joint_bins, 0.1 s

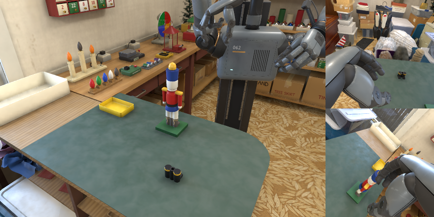R joints 158 47 -129 88 133 -115 138, 496 -184 411, 1 1 -100, -18 -98 -1, 46, tips 17 15 124, 26 78 124, 6 78 125, -13 40 67. L joints 73 73 -38 107 -82 61 -116, 511 21 345, -6 -68 -73, -100 10 -1, 36, tips 17 -21 124, 26 -73 125, 6 -73 125, -13 -40 67. Torso joints 531. Camera 1271 -219 604, -85 -15 -51, -17 99 -1

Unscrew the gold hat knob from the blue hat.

132 125 120 126 133 127 126 122 128 128 128 128 128 128 128 128 128 128 128 128 128 128 128 128 128 128 128 95 128 128 128 128 128 128 128 128 128 128 128 128 128
